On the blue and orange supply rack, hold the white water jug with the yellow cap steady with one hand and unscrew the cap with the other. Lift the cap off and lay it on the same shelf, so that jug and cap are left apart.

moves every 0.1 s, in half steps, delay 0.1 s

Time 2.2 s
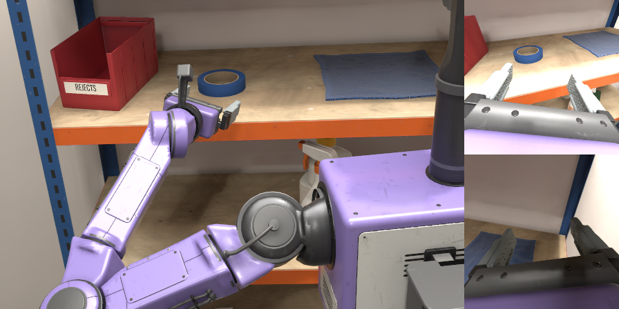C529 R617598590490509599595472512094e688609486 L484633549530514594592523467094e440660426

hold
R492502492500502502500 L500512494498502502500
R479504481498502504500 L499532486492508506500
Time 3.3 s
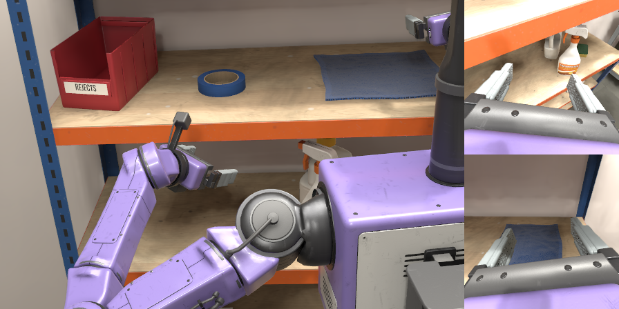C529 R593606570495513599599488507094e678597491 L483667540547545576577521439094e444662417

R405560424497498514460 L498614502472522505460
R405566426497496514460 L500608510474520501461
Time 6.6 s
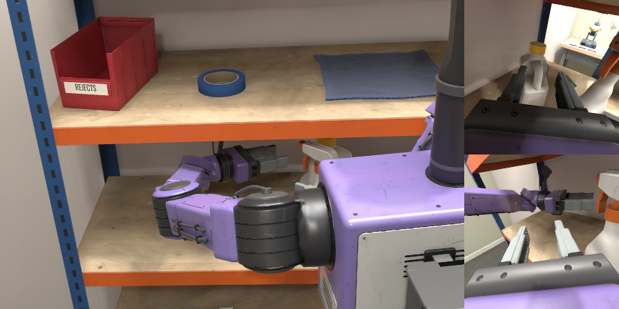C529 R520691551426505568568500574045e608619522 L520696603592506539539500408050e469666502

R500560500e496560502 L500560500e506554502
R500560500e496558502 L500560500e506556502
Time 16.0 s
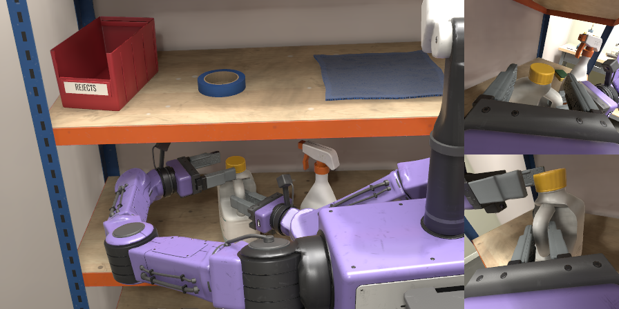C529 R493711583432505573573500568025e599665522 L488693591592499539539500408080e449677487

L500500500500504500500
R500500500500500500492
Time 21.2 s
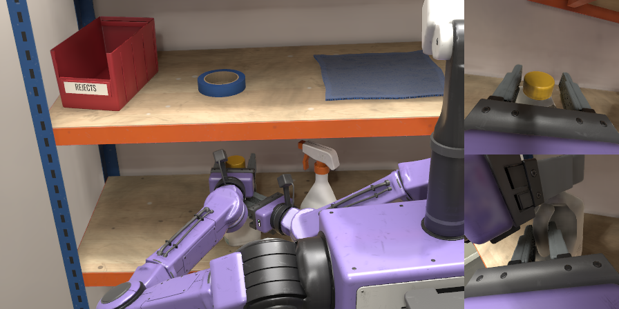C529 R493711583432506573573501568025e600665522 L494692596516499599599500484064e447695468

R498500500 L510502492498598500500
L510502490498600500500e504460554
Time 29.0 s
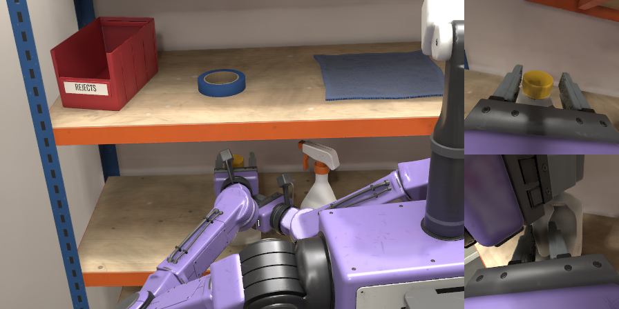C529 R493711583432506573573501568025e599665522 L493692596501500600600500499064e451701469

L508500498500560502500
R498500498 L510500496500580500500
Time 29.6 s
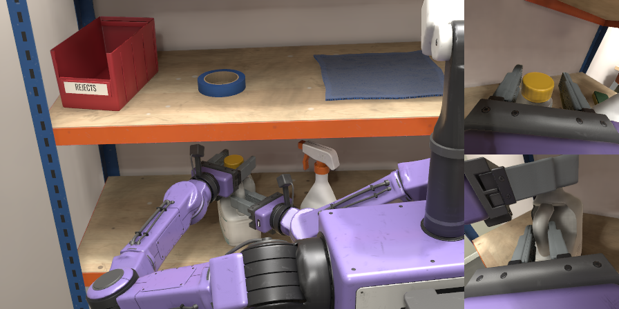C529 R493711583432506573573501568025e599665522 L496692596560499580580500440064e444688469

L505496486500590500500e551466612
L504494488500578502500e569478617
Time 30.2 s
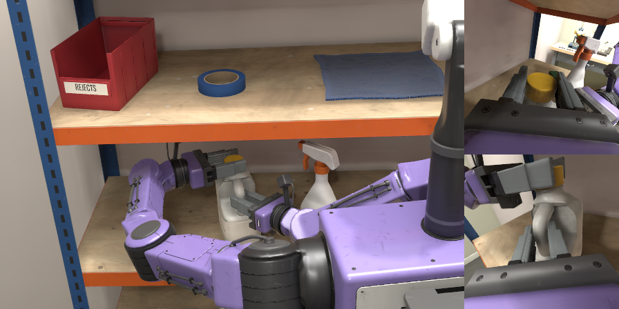C529 R493711583432505573573501568025e599665522 L496692593596499529529500404047e457681494

L502500496500506500490
L502500498500500500490
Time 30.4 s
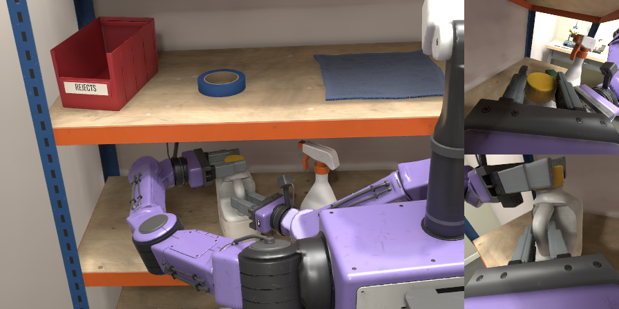C529 R493711583432505573573501568025e599665522 L497692593597500526526500403047e460681497

L502500500500490500490
L502500504500476500500
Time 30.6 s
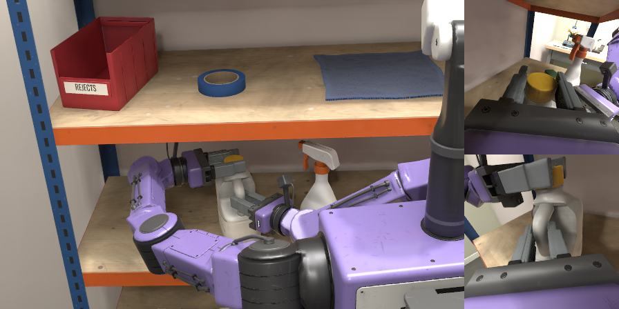C529 R493711583432505573573501568025e599665522 L497692593597500525525500403047e461680498

L500500506500456500500
L498500506500440500500
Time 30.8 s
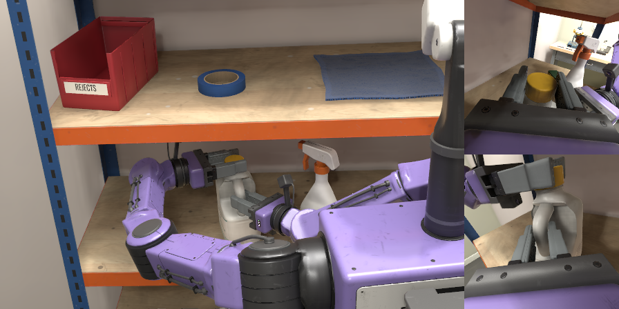C529 R493711583432505573573501568025e600665522 L497692594595500533533500405047e457681495

L496500506500430500500
L496498504502426500500
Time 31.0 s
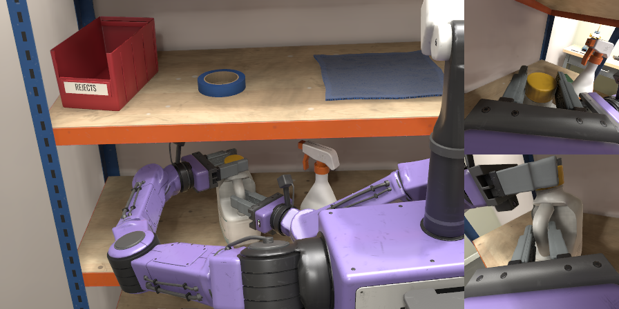C529 R493711583432505573573501568025e600665522 L496692594587500549549500413047e450681486

L496498506502426500500
L494500504500426500500
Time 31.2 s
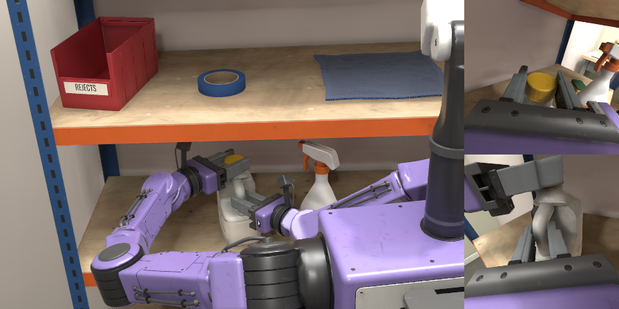C529 R493711583432505573573501568025e600665522 L496692595574499567567500426047e445681478

L496500504500426500500
L496500502500426502500e524594457
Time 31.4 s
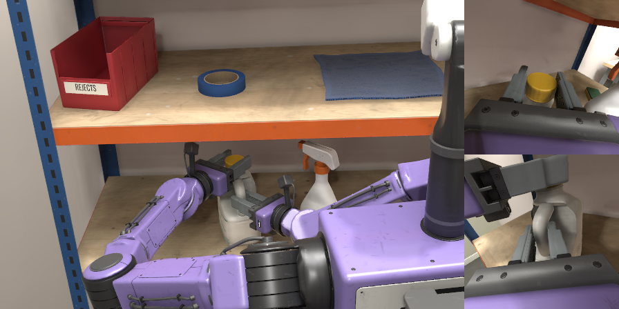C529 R493711583432505573574501568025e600665522 L495692596558499582582499442047e442682472

L494502500500428502500e543610474
L488502498500428500500e550598490
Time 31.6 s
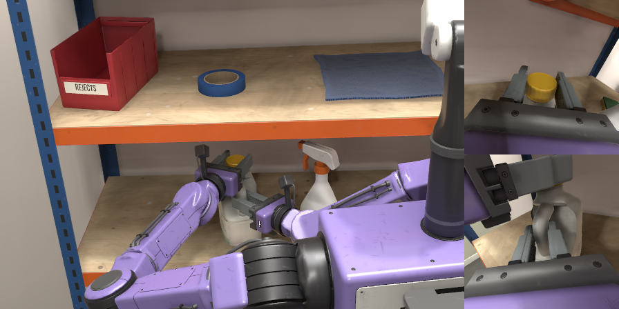C529 R494711583433505574574502567025e600665522 L495692596539500592592500461047e443688468

R492498502 L488500498502436498500e542566506
L490500496502448498500e529536515
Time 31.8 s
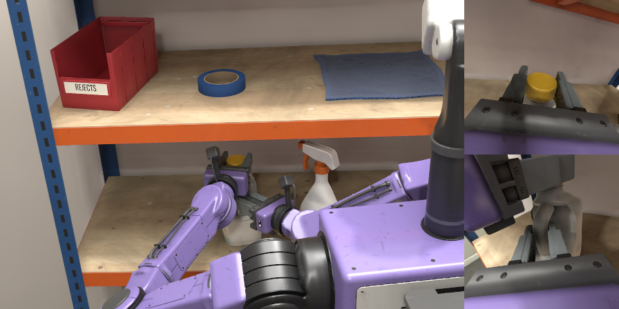C529 R494711583433505574574502567025e600665522 L494692597519500598598500481047e447697467

L496494496500468498500e513510517
L498488494500484500500
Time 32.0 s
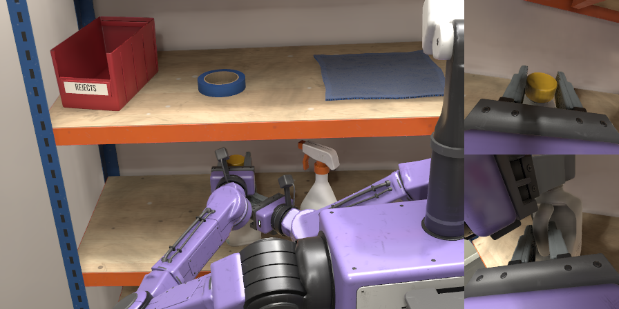C529 R493711583432505574574501568025e600665522 L493692597505499600600500495047e450701468

Le494488506
L502490494500498500500
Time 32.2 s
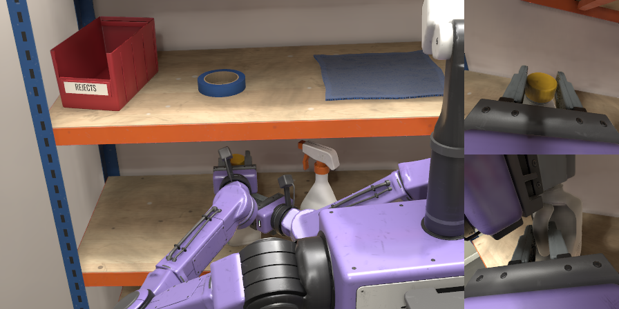C529 R493711583432506573574501568025e600665522 L493691597500500600600500500047e451701469

hold
L504494496
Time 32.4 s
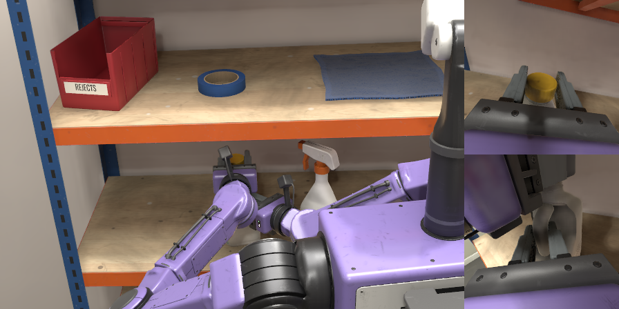C529 R493711583432505573573501568025e600665522 L492691596500500600600500500047e450700469

hold
hold
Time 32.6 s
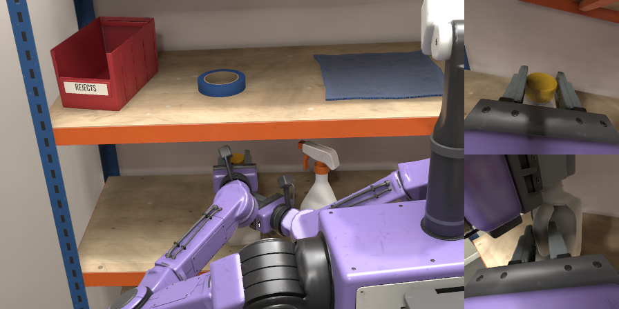C529 R493711583432505573573501568025e600665522 L493690597500500600600500500047e450699470

R496498502502498498500 L504490496
L504482496e492484504
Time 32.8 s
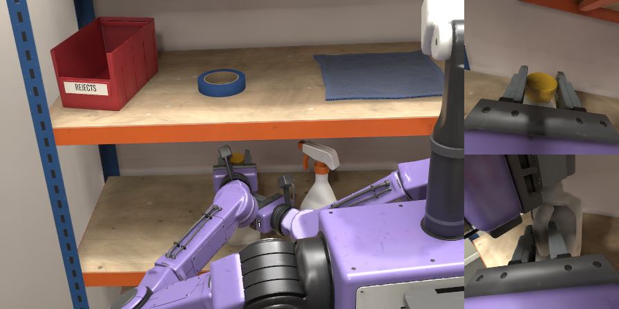C529 R493711583432505573573501568025e600665522 L493690596500500600600500500047e450699470

L504476496e488476505
L504476496e486472505
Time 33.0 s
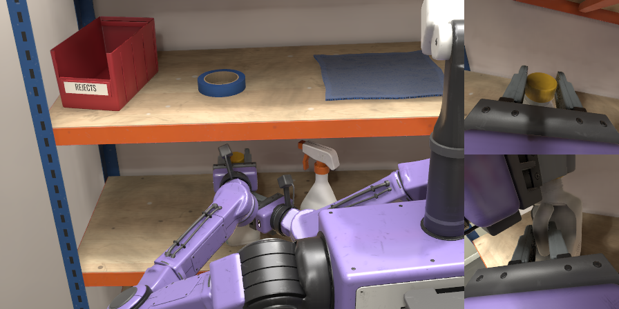C529 R493711583432505573573501568025e600665522 L493689597500500600600500500047e450699470

R498498500 L504480496e488478504
L500486494e488478502
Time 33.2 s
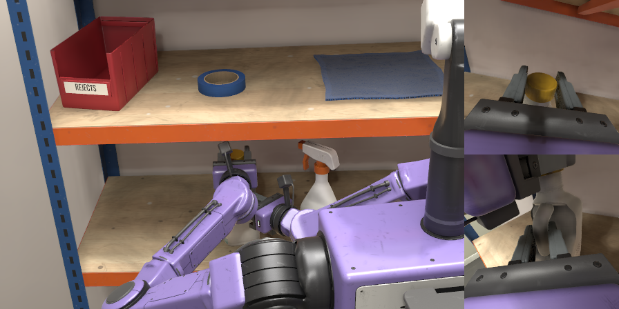C529 R493711583432505573573501568025e600665522 L493687596500500600600500500047e449696470

L483494487500500500500e479470487
L461498476500502500500e465454471
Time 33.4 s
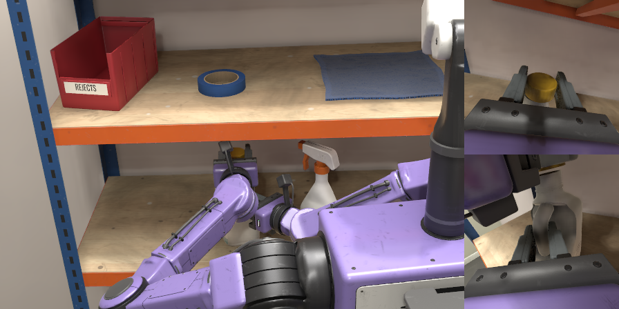C529 R493711583432506573573501568025e599665522 L493686596500500600600500500047e448695471

L436500461e450428448
L414506448500504500500e445410430
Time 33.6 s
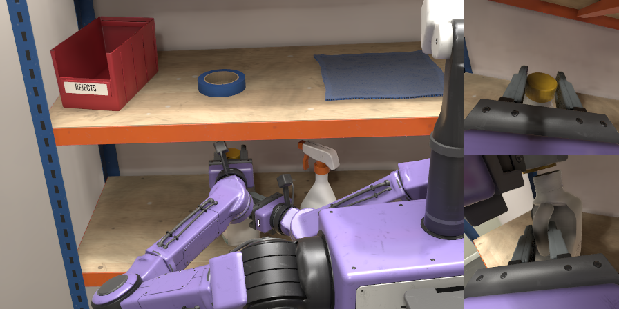C529 R493711583432506573573501569025e600665522 L489686594501500600600500499047e445691469

L404524444500504500500e451408424
L406548446500504500500e465422430
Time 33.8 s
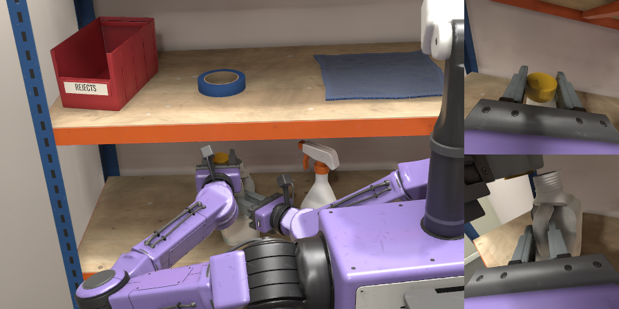C529 R493711583432506573573501569025e600665522 L482687590502499600600500498047e441684464

L416572452500504500500e478444445
L424586459500504500500
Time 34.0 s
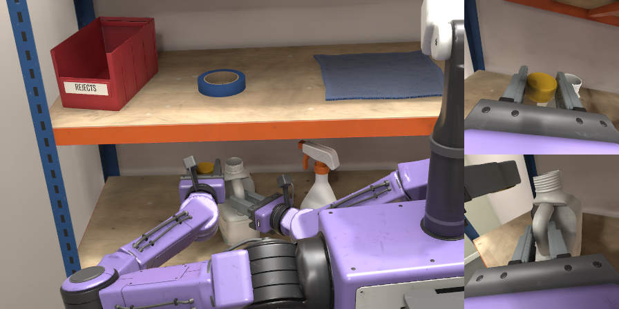C529 R493711583432506573573501568025e600665522 L474691585503499600600500497047e437677457

L431598465
L437602469500504500500
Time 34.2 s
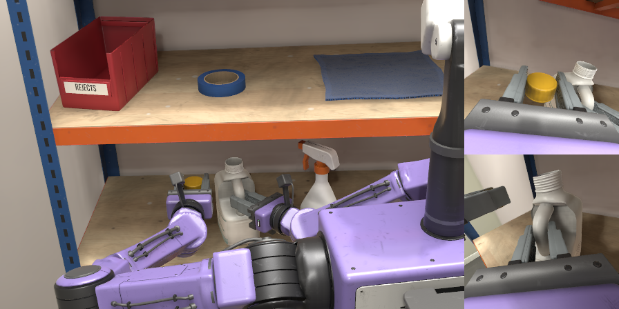C529 R493711583432506573573501568025e600665522 L467699582504499600600500496047e436673453

L445606474
L453610476500504500500
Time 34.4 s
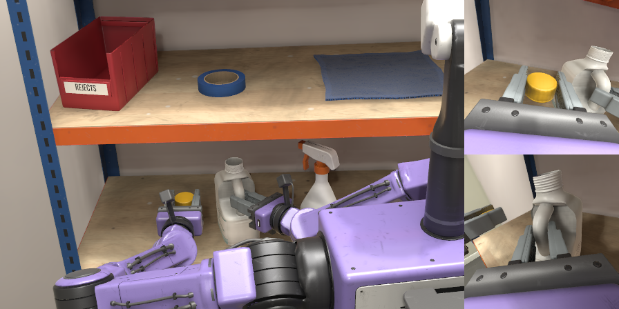C529 R493711583432506573573501568025e600665522 L462708579505499600600500495047e436673452

L463616480
L471614485
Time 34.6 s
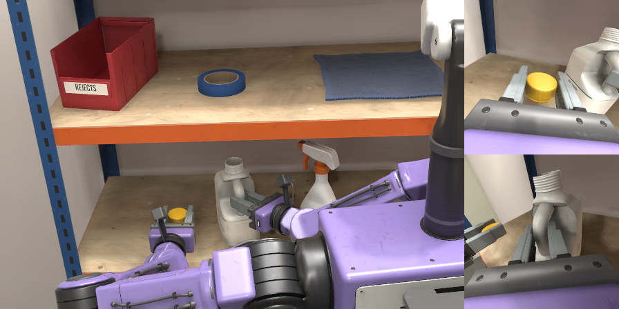C529 R493711583432506573573501569025e600665522 L458717578506499600600500494047e436675452

L482602489e517556515
L492580494
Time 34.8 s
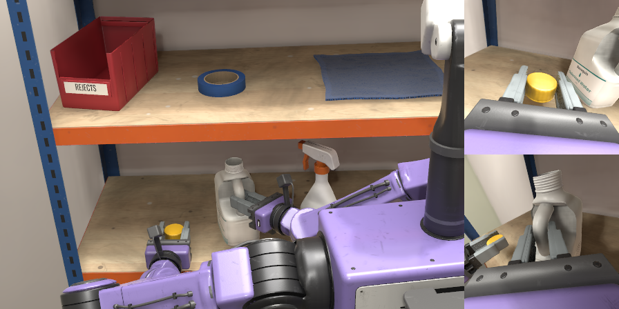C529 R493711583432506573573501569025e600665522 L455727576506499600600500494047e437679453

L498554496
L500534498
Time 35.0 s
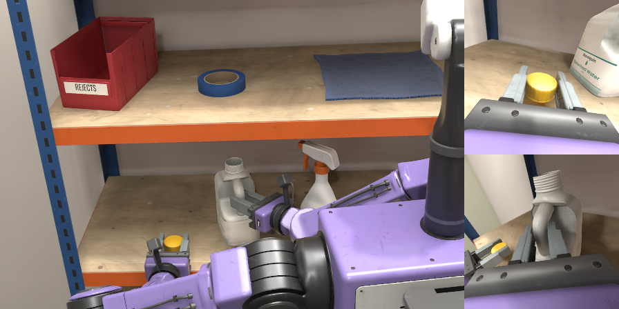C529 R493711583432506573573501569025e600665522 L455734576507499600600500493047e438684454

L500520500
L500514500
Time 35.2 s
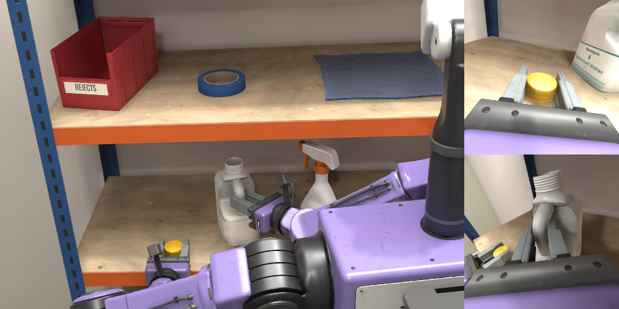C529 R493711583432506573573501569025e600665522 L454737576506499600600500494047e439686455

L500508500
hold
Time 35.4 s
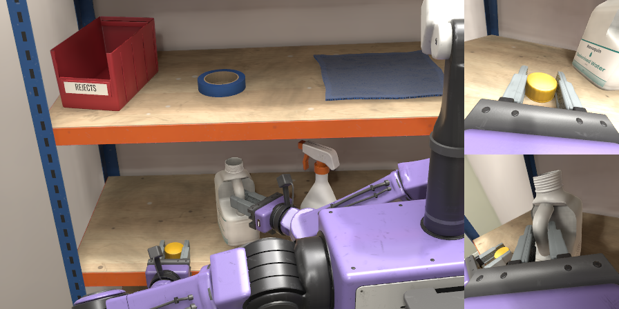C529 R493711583432506573573501569025e600665522 L454738576506499600600500494047e440687455

hold
R502498500502500500522 L502500498500500500525
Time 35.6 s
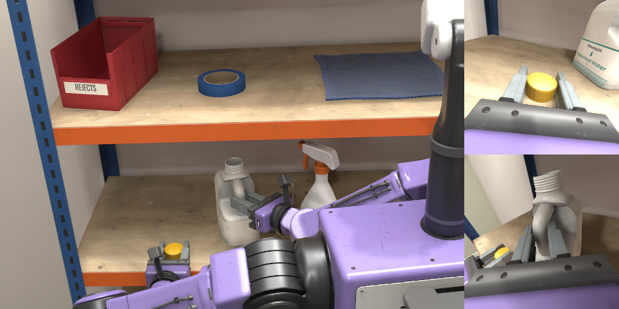C529 R493711583432506573573501569025e600665522 L454738576506499600600500494047e440687456

hold
hold
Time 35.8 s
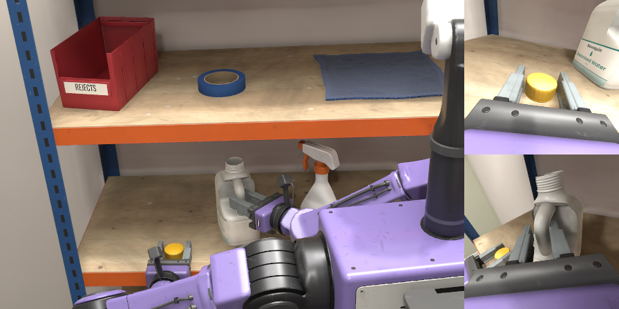C529 R493711583432505573573501569045e600665522 L454738576506500600600500494070e440687456

R500500500
R500500498 L500498498
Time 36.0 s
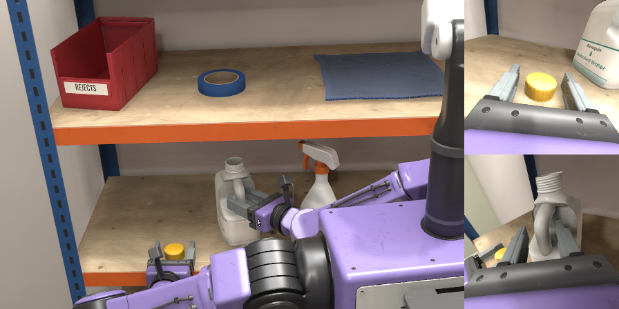C529 R493711583432505573573501569047e600665522 L455738576506499600600500494072e440687456

R506500492 L498492488
R515500485 L497482472
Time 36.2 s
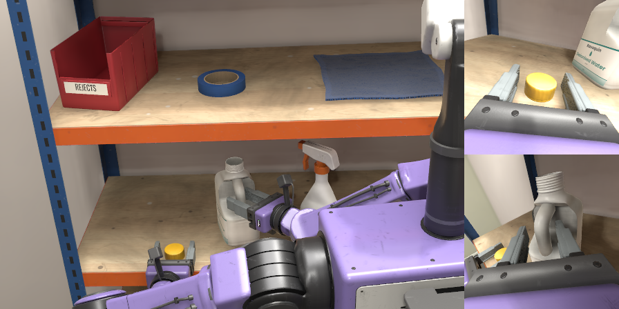C529 R493711583432505573573500569047e599665522 L454738576506499600600500494072e440687455

R525500473 L496470448
R534500463 L497458430
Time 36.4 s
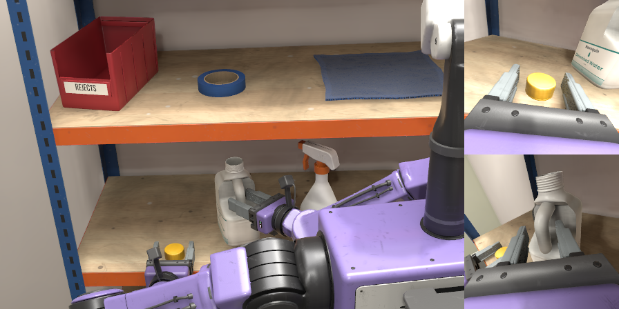C529 R494711582432505573573500569047e600665523 L454737573506499600600500494072e439685454

R540498460 L495452420
R540498458 L495452420
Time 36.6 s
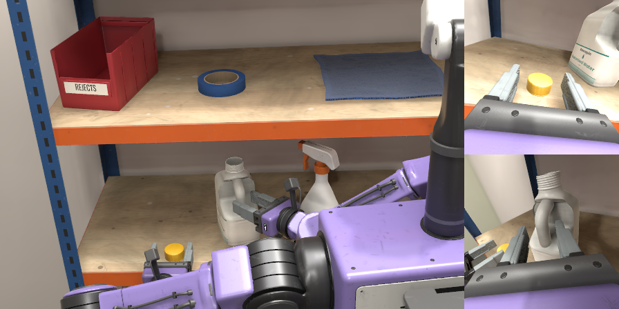C529 R497711578432505573573500569047e603663524 L454733567506500600600500494072e437680451

R533498465 L497458432
R527500473 L498468448
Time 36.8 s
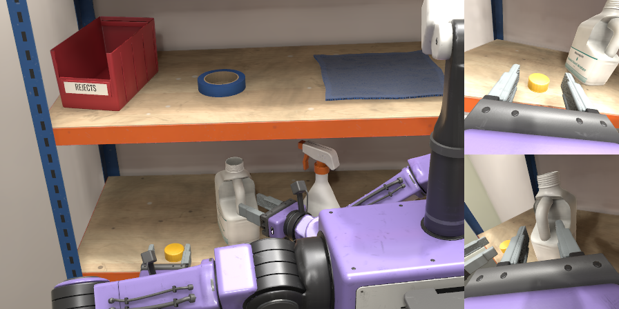C529 R500711575432505573573500569047e605661525 L453729560506500600600500494072e435673447

R515500485 L499480470
L499492486
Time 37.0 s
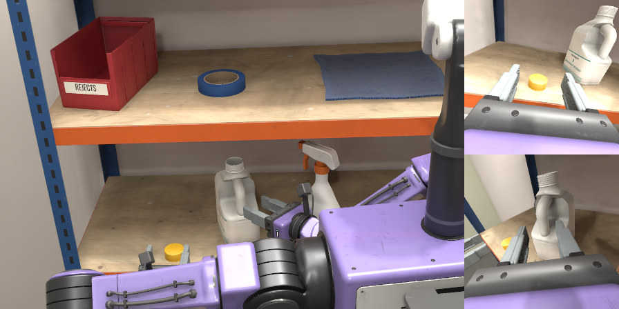C529 R502711572431505573573500569047e607659525 L453726556506500600600500494072e435667444

hold
hold
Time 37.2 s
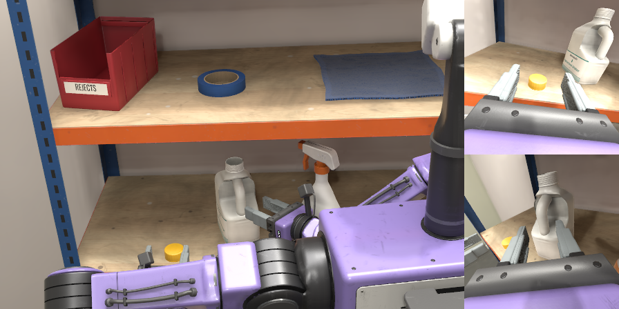C529 R503711572432505573573500569047e608659526 L453726555506500600600500494072e434666444

hold
hold
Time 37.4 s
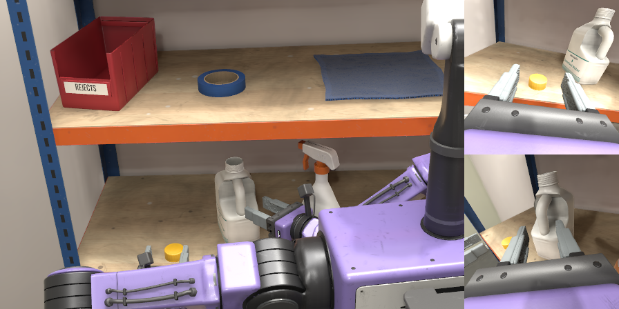C529 R503711572432505573573500568047e608659526 L453726555506499600600500494072e434666444

hold
hold
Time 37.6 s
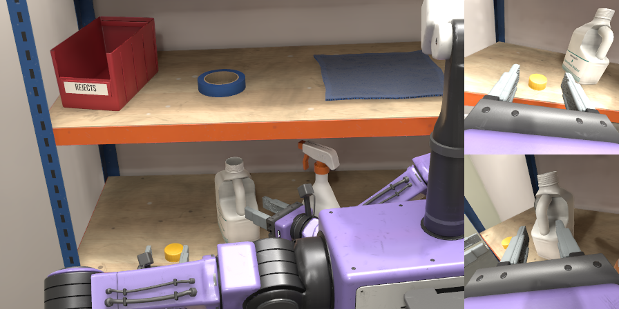C529 R503711572432505573573500569047e608659526 L453726555506499600600500494072e434666444

hold
hold
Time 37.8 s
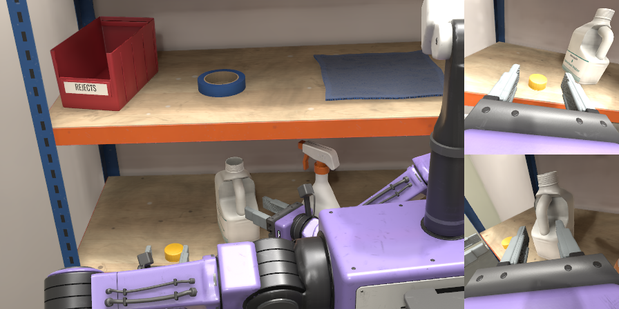C529 R503711572432505573573500569047e608659526 L453726555506499600600500494072e434666444

hold
hold
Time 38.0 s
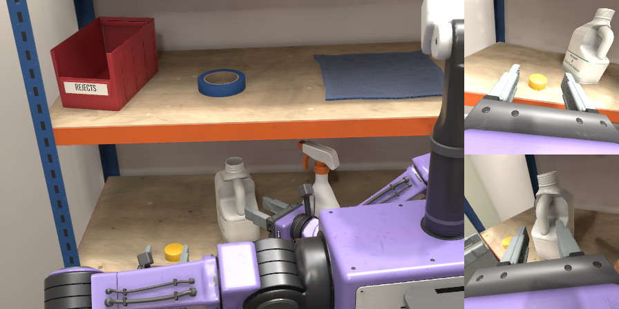C529 R503711572432505573573500569047e608659526 L453726555506499600600500494072e434666444

hold
hold
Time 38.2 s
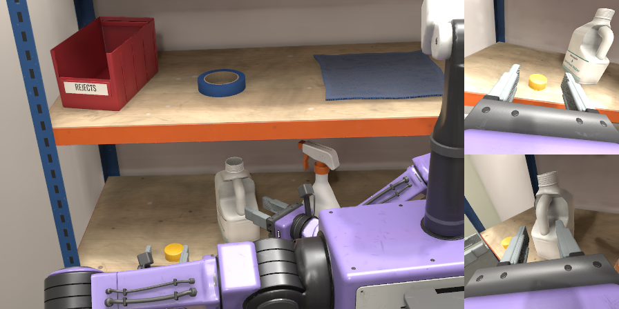C529 R503711572432505573573500569047e608659526 L453726555506499600600500494072e434666444

done
